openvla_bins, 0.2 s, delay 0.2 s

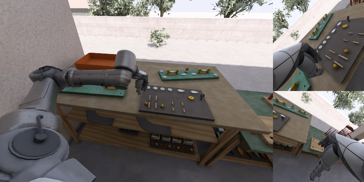R 613 126 207, 0 78 62, 49 -54 68, 104, tips 9 -10 133, 25 112 135, 7 113 135, -11 113 131. L 27 -3 612, 0 78 63, -53 53 -66, 27, tips 15 -29 134, 26 -72 136, 7 -73 136, -11 -43 71. Base. Head 29 39. Camera 483, 0 -78 -63

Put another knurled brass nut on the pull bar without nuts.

128 128 128 128 128 128 255 128 128 128 128 128 128 128 128 128 128 128 128 159 139 122 128 126 125 66 128 128 128 128 128 128 128 128 128 128 128 128 128 128 128 128 128
